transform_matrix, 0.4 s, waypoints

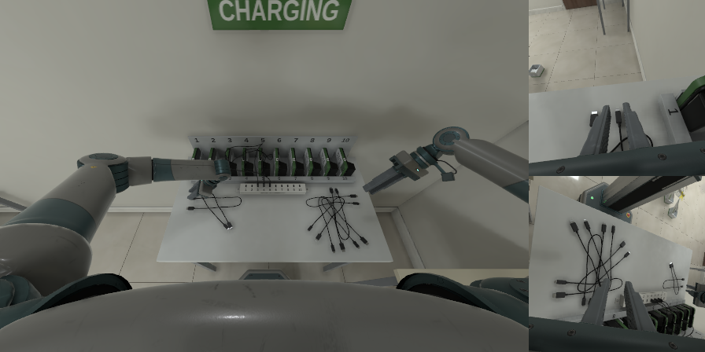R 457 -399 220, -15 55 -82, 0 83 56, 28. L 528 347 51, -3 69 -72, 100 4 0, 24. Base. Head 0 56. Camera 127 -2 804, 56 0 -83, 0 -100 0
right matrix: -0.989 0.001 -0.148 0.457 -0.082 0.830 0.552 -0.399 0.124 0.558 -0.820 0.220; gripper: 0.028
left matrix: -0.032 0.999 -0.026 0.528 0.720 0.041 0.693 0.347 0.693 0.003 -0.721 0.051; gripper: 0.024
base: 0.000 0.000 0.000
head: -0.002 0.977

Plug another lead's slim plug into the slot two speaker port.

left matrix: -0.030 0.999 -0.026 0.527 0.719 0.040 0.694 0.347 0.695 0.002 -0.719 0.046
